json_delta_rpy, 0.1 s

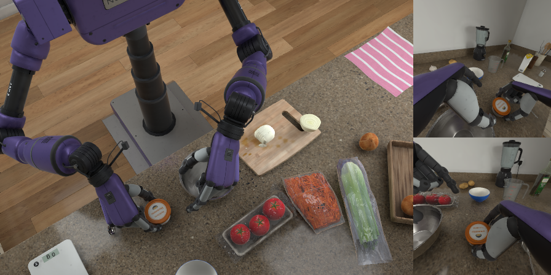R 795 -360 938, 20 49 -85, 93 -37 0, 47, tips 26 31 218, 26 134 219, 11 76 112, -17 72 100, -38 72 91. L 841 -230 1080, -25 -62 -74, -93 38 0, 82, tips 27 -8 218, 27 -156 219, 11 -76 130, -17 -70 116, -37 -69 104. Camera 1431 -453 2400, -47 25 -85, 55 83 -6

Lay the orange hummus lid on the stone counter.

{"right": {"grip": 0.20}}
